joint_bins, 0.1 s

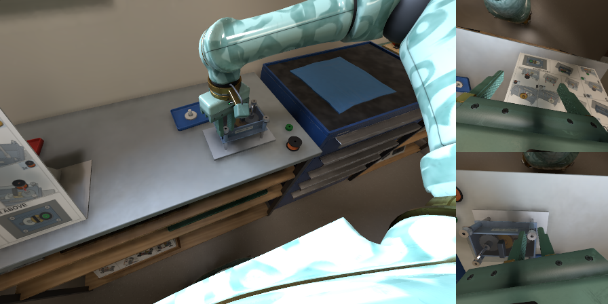R joints 117 34 -110 109 126 -91 83, 473 -136 927, 0 0 -100, -26 96 0, 25. L joints 144 69 -106 115 164 -134 96, 402 337 1106, 0 -1 -100, 1 100 -1, 110. Torso joints 256. Base. Head -21 55. Camera 168 -26 1279, 53 -20 -82, -36 -93 0

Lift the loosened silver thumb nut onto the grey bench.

121 130 136 129 127 121 88 20 128 128 128 128 128 128 128 255 128 128 128 128 128 128
